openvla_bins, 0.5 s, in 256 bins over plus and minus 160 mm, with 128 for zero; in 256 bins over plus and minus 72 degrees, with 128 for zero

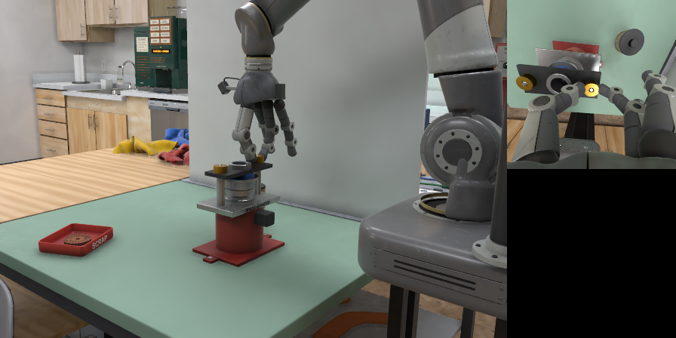R 8 -36 1130, -1 98 21, 59 -17 79, 20, tips 0 -23 175, 30 95 176, 0 20 177, -30 95 176. Camera 415, 1 -98 -22

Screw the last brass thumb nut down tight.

128 127 128 127 222 149 7 128 127 128 128 127 128 128 129 129 128 128 128
